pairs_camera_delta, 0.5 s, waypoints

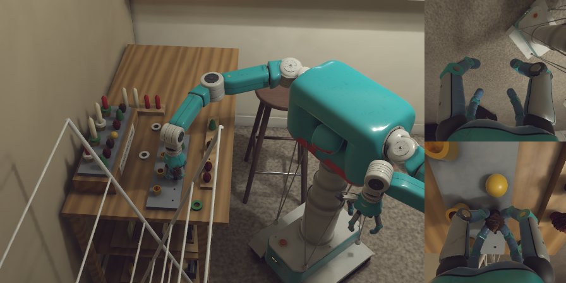R -143 127 1725, 0 72 70, 67 52 -53, 28, tips 0 -22 123, 21 0 122, 0 20 122, -20 0 122. L 465 249 1373, 1 72 70, -59 -56 59, 70, tips 0 42 123, 41 0 123, 0 -41 123, -42 0 123. Base. Camera 2100, 0 -72 -70

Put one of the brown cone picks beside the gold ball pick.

R: position x=+0 y=+1 z=+0 rotation rx=-0.1 ry=+0.0 rz=+0.0 grip=+10 thumb thumb_x=+0 thumb_y=-6 thumb_z=+0 index index_x=+6 index_y=+0 index_z=+0 middle middle_x=+0 middle_y=+6 middle_z=+0 ring ring_x=-6 ring_y=+0 ring_z=+0 | L: position x=+0 y=+0 z=+0 grip=+1 thumb thumb_x=+0 thumb_y=+0 thumb_z=+0 index index_x=+1 index_y=+0 index_z=+0 middle middle_x=+0 middle_y=-1 middle_z=+0 ring ring_x=-1 ring_y=+0 ring_z=+0 | base forward=+0 left=+0 turn_left=+0.0
